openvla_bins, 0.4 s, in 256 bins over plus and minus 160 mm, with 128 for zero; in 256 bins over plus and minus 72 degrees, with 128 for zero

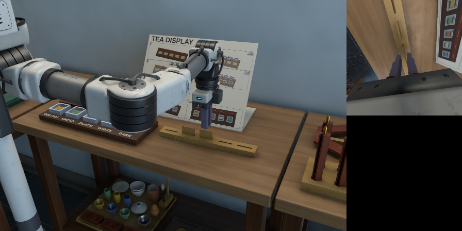R 102 23 1035, 4 89 46, 45 -43 79, 16. Base. Camera 1377, -4 -89 -46

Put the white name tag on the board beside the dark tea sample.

128 134 132 128 129 128 37 128 128 128
